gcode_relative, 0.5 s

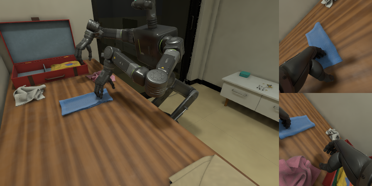R 480 -165 151, 0 0 -100, 96 29 0, 44, tips 15 17 125, 21 76 125, 4 77 125, -13 77 121, -28 79 109. L 456 94 31, -24 -1 -97, -97 -5 24, 80, tips 15 1 125, 21 -94 125, 4 -94 125, -13 -95 122, -28 -96 107. Base. Camera 716 851 471, -47 -72 -51, -84 54 0

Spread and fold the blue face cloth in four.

T1 G91 G1 X-1.5 Y0.1 Z0.8 A0.0 B0.0 C0.0 S44.6
T2 G91 G1 X-1.2 Y0.0 Z0.7 A0.0 B0.0 C0.0 S79.5
T2 M100 (index) -1.0 0.5 0.2
T2 M100 (middle) 1.0 -0.2 0.8
M100 (base) -81.0 -0.1 0.1
